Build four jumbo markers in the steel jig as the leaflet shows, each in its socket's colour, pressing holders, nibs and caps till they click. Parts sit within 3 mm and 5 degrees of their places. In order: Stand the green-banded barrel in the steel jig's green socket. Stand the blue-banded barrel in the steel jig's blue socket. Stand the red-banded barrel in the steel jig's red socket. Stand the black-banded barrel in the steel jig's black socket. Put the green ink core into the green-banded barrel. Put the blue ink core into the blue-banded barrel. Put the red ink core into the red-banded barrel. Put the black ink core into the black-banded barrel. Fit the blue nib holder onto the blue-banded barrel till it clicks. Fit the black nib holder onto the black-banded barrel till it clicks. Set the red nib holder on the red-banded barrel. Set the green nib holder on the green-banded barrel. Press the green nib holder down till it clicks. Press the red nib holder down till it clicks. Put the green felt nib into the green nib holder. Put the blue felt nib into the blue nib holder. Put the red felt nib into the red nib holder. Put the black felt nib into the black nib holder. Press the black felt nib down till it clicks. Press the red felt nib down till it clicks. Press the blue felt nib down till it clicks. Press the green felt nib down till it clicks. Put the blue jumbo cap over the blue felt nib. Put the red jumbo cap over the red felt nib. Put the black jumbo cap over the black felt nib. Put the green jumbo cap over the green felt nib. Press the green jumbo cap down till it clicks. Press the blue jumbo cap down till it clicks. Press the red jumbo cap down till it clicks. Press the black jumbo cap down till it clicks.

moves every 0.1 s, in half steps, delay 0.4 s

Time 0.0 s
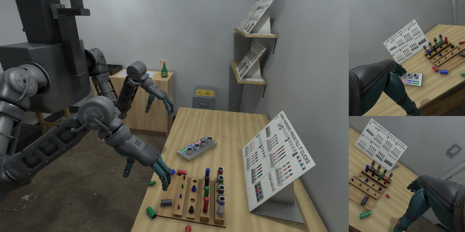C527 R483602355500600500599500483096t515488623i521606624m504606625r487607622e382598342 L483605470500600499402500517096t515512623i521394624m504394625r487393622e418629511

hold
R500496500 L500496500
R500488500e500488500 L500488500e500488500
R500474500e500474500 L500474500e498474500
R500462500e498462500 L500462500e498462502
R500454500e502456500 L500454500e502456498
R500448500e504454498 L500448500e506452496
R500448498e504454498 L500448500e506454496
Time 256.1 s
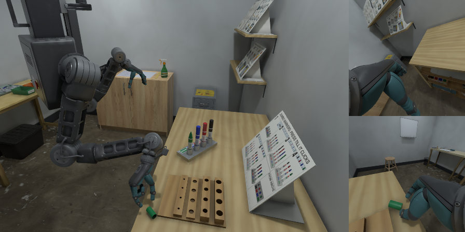C527 R477658384530588462421500439021t515522624i515572626m506544574r490540566e394627415 L443600561501600499425500434096t515512623i521394624m504394625r487393622e369623538

R508520488
R506516490
R506510494
hold
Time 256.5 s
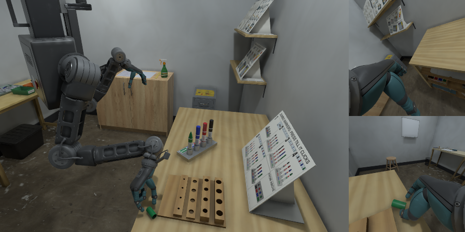C527 R479661381530588462422500438021t515522624i515572626m506544574r490540566e395626411 L443600561501600499425500434096t515512623i521394624m504394625r487393622e369623538

R500502500
Rt500504501i500494500
hold
Rt500505500i500494500
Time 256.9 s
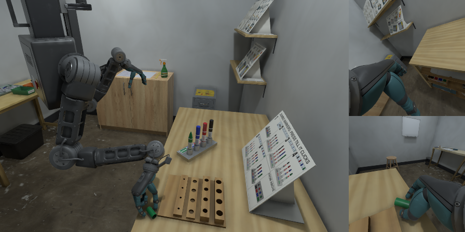C527 R480665379530588462422500438021t515522624i515572626m506544574r490540566e396626411 L443600561501600499425500434096t515512623i521394624m504394625r487393622e369623538

Rt500506500i500494500
Rt500506500i500494500
Rt500505500i500494500
Rt500503499i500496499
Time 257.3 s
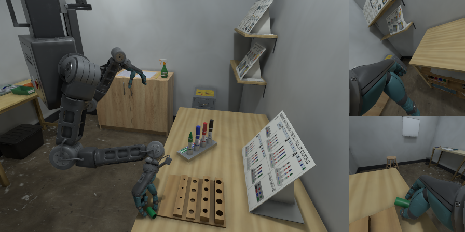C527 R480665379530588462422500438016t515524625i515568626m506544574r490540566e396626411 L443600561501600499425500434096t515512623i521394624m504394625r487393622e369623538

Rt500508497i501491497m500500499r500500499
Rt501513496i502486495m500500497r500500497
Rt501515495i502486495
Rt501515495i502486495m500500497r500500497
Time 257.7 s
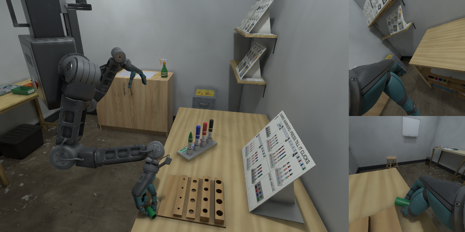C527 R480665379530588462422500438009t515529625i515563626m506544574r490540566e396626411 L443600561501600499425500434096t515512623i521394624m504394625r487393622e369623538

Rt501515496m500500497r500500497
Rm500500497
Rm500500497r500500497
hold
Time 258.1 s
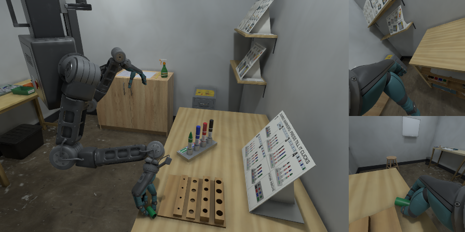C527 R480665379530588462422500438008t515530624i515561625m506544572r490540563e396626411 L443600561501600499425500434096t515512623i521394624m504394625r487393622e369623538

R500494500m500500497r500501497
R502470500500498502500
R504444504502494504500m500500497r500501498
R516424522510478510500e512508524
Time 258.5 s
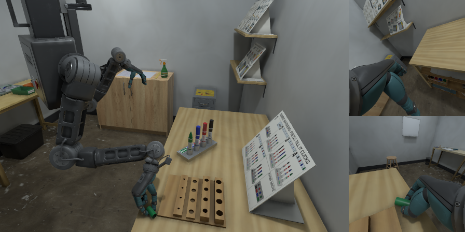C527 R480665379530588462422500438008t515530624i515561625m506544568r490540560e396626411 L443600561501600499425500434096t515512623i521394624m504394625r487393622e369623538

R525418542520460518500m500501498r500501499e523522570
R533428561522448524500e536526591
R537442567520444528500e548522589
R539454563517442530500e553516577
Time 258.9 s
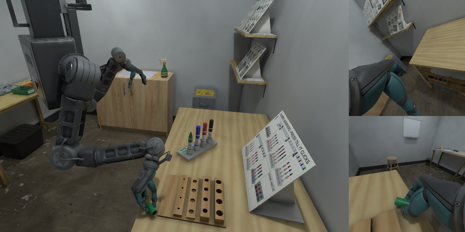C527 R480659380530588464423499436008t515530624i515561625m506544565r490541557e397626410 L443600561501600499425500434096t515512623i521394624m504394625r487393622e369623538

R539462561515440530500e553510565
R537468561509438532500e547504553
R533470559505438532500e545500545
R533474557503438532500e541500535
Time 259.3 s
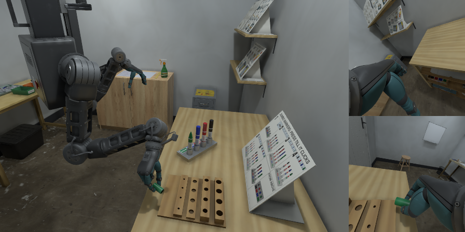C527 R487644392524596486449500414008t515530624i515561625m506545563r490542556e403630425 L443600561501600500425500434096t515512623i521394624m504394625r487393622e369623538

R531474555499438530500e538500525
R531476553496438528500e532498513
R529476551494438528500e528498504
R527478550492438528500e526498496
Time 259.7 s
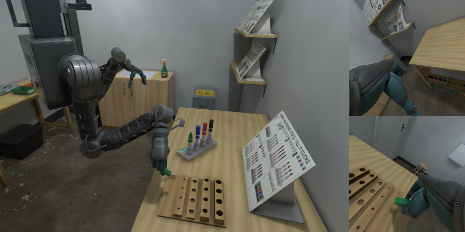C527 R494636406501600501496501400008t515530624i515561625m506545563r490542556e416632439 L443600561501600500425500434096t515512623i521394624m504394625r487393622e369623538

R525478550490438526500e522498488
R525478550486438522500
R523480550484436520500
R521482548482436518500
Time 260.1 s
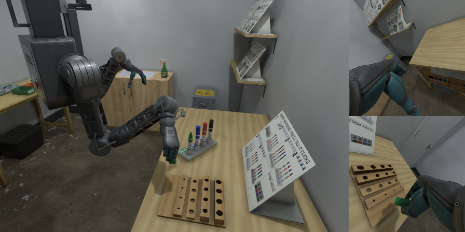C527 R499631416484599494535500406008t515530624i515561625m506545563r490542556e421631441 L443600561501600500425500434096t515512623i521394624m504394625r487393622e369623538

R521480548482436516500
R519480548480438514500
R519482548480436512500
R517482546478436508500
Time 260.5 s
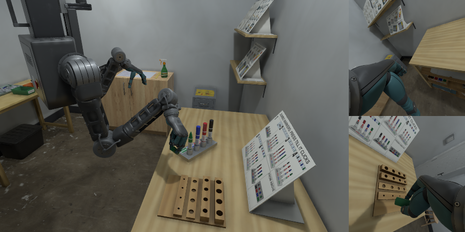C527 R504626426475593474573501432008t515530624i515561625m506545563r490542556e425631437 L443600561501600500425500434096t515512623i521394624m504394625r487393622e369623538

R517482546478436504500e509496454
R515482546478436502500
R515480546478436500500
R515480546480436498500
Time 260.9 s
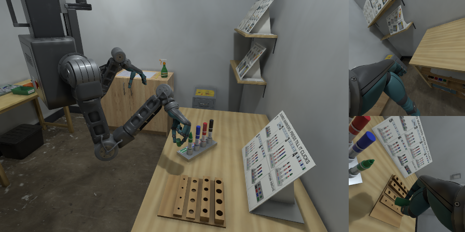C527 R508622435483585450596502471008t515530624i515561625m506545563r490542556e427631431 L443600561501600500425500434096t515512623i521394624m504394625r487393622e369623538

R517482546480436494500
R517484546482436492500
R517484546482434490500
R519488548484434488500
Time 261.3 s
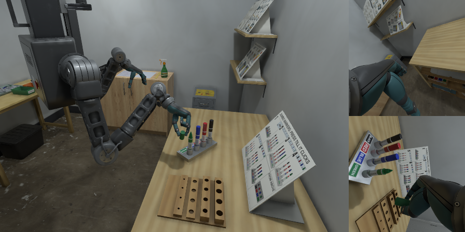C527 R513617445514573434597502523008t515530624i515561625m506545563r490542556e429630418 L443600561501600499425500434096t515512623i521394624m504394625r487393622e369623538

R521496548486436486500
R519514542490440486500
R515530532492446486500
R508536516496464490500
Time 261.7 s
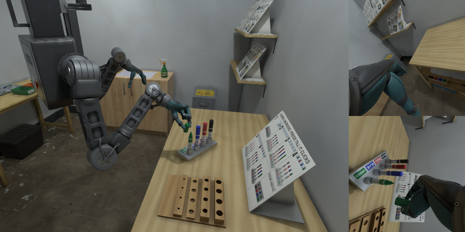C527 R517614454545564437580503560008t515530624i515561625m506545563r490542556e430627409 L443600561501600499425500434096t515512623i521394624m504394625r487393622e369623538

R502530502498484496500t502515496i502487496r500501500
hold
R502506500502498500500
hold
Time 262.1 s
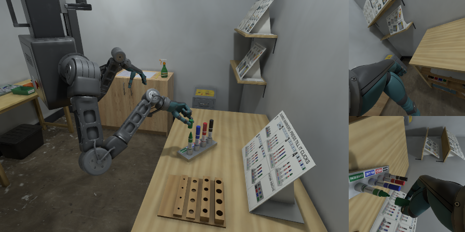C527 R521616464574553458548503588008t515530624i515561625m506545563r490542556e429621394 L443600561501600499425500434096t515512623i521394624m504394625r487393622e369623538

hold
hold
hold
R500506498500500496500
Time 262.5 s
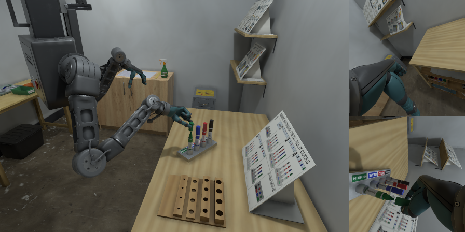C527 R522620465578551463541503591008t515531624i515562625m506545563r490543556e426619390 L443600561501600499425500434096t515512623i521394624m504394625r487393622e369623538

R500512498
R498516500500500496500
R500518502
R500526502
R500530500
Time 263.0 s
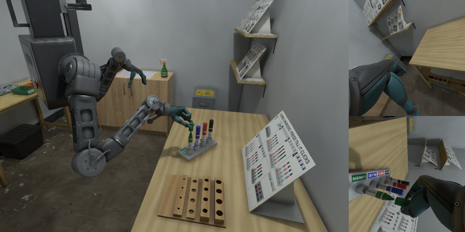C527 R522620465578551464541502591008t515531624i515562625m506545563r490543556e426619390 L443600561501600499425500434096t515512623i521394624m504394625r487393622e369623538

R500528498
R500522500
R500516500
R500510500
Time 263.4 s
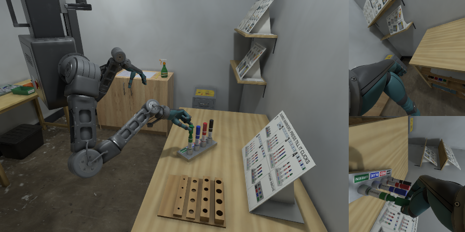C527 R522624465579549464541501591008t515531624i515562625m506545563r490543556e423619390 L443600561501600499425500434096t515512623i521394624m504394625r487393622e369623538

hold
hold
hold
hold
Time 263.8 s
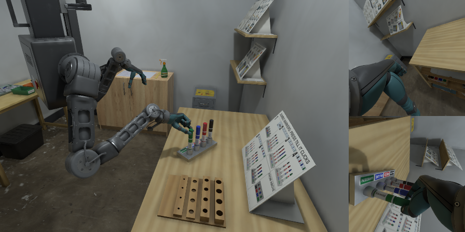C527 R522629465579549464541501591008t515531624i515562625m506545563r490543556e421620390 L443600561501600499425500434096t515512623i521394624m504394625r487393622e369623538

hold
Rt501507498i501493498
Rt499500500i500499500
Rt500498500i500502500
Rt500496500i500504500
Rt501492500i500510500m500500502r500499502
Rt500493500i500509500m500498506r500498506
Rt500496500i500505500m500499504r500497507
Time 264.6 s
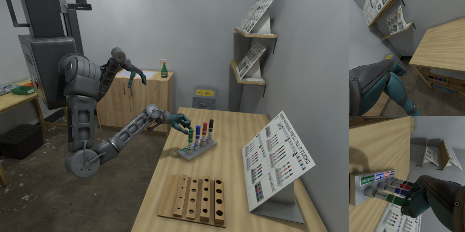C527 R522630465579549464541501591010t515529625i515563626m506545563r490543556e420620390 L443600561501600499425500434096t515512623i521394624m504394625r487393622e369623538

Rm500500506r500498506
Rm500500506r500499504
Ri500499500
R500494500
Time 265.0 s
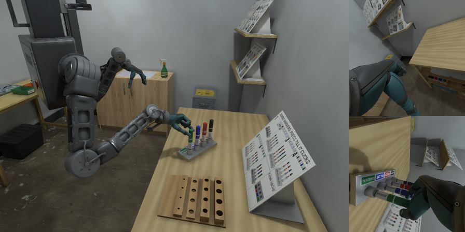C527 R522630465579549464541501591021t515522625i515572626m506544567r490542560e420620390 L443600561501600499425500434096t515512623i521394624m504394625r487393622e369623538

R500484500m500500501r500500501
R502470500
R502456500
R500456500
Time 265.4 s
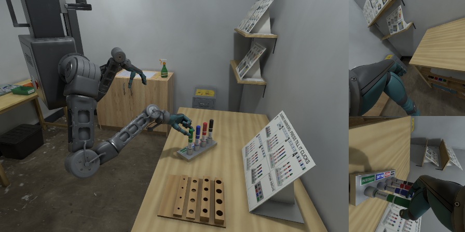C527 R522630465579549464541501591022t515521624i515572626m506544573r490540565e420620390 L443600561501600499425500434096t515512623i521394624m504394625r487393622e369623538

R498466500
R500480500
R500490500
hold
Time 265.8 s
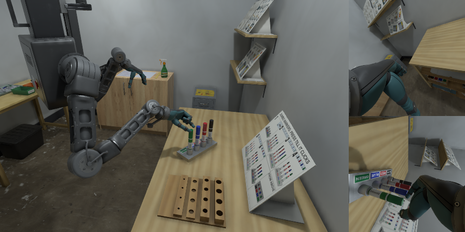C527 R522623465579549464541501591021t515521624i515572626m506544574r490540566e423619390 L443600561501600499425500434096t515512623i521394624m504394625r487393622e369623538

hold
hold
hold
Rt504502500i500503500m500500502
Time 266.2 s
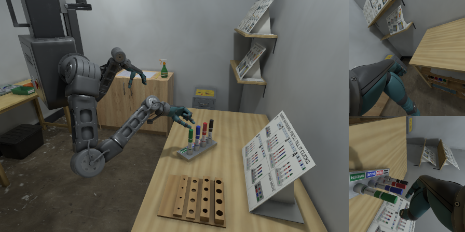C527 R522619465579549464541501591021t515521624i515572626m506544574r490540566e425619389 L443600561501600499425500434096t515512623i521394624m504394625r487393622e369623538

Rt529516497i500521499m499500514r500499507
Rt548537485i501548490m497529546r498508533
Rt545554468i507561475m497582543r495549553
Rt518561457i510543477m499601512r491593530
Rt491548464i509522483m501573484r492589498
Rt486525481i505509491m501528483r499550481
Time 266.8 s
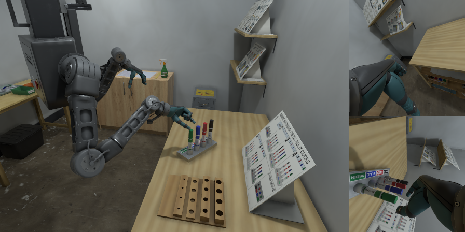C527 R522619464579549464541501591020t535530624i515586626m506543585r490539571e425619389 L443600561501600499425500434096t515512623i521394624m504394625r487393622e369623538

Rt492508494m500510491
Rt495503499m500506493r502508492
R504502498504510504500r500506494
R510506494514530512500
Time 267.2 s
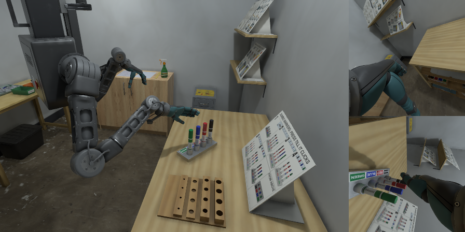C527 R522619465579549464541501591030t563598577i525641600m504646610r481633609e425619389 L443600561501600499425500434096t515512623i521394624m504394625r487393622e369623538

R512510496524542518500t499501500e509538578
R512514498528546518500
R512516494530548517500
R510518494530548513500t501500500
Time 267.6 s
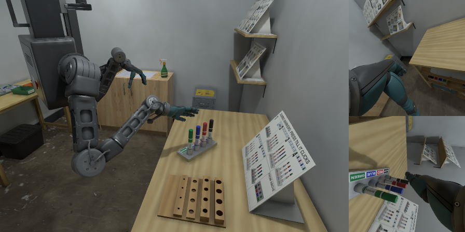C527 R523620463574554459549499587030t556603575i526644597m504653602r482644598e426622394 L443600560501600499425500434096t515512623i521394624m504394625r487393622e369623538

R508516494532548509500t499501500e503516562
R508516494534550503500t500500499e513508538
R510514492534550499500t501500500e520502520
R508516494532550495500t499501500e520500512
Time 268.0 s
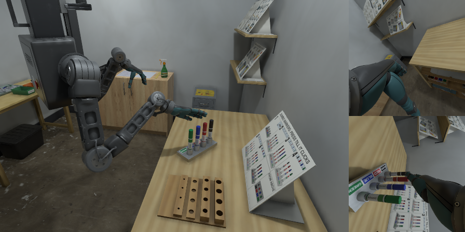C527 R524623463553569451573492568030t556604575i526644597m504653602r482645598e426627408 L443600561501600500425500434096t515512623i521394624m504394625r487393622e369623538

R506516494532552491500t499501500e514500514
R506518494532552487500e510500516
R504518494530552485500t501499500e510500514
R504518494528554480500e516498508
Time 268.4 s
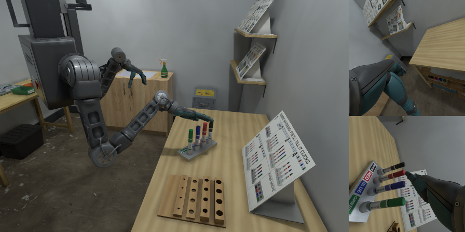C527 R525627462534582454592481534030t558603574i526644597m504653602r482645598e428630417 L443600561501600499425500434096t515512623i521394624m504394625r487393622e369624538

R504520494526554476500t499500500e512500516
R504522494524554474500e514500516
R502524496520556472500e512502528
R502526498517558468500e505502544
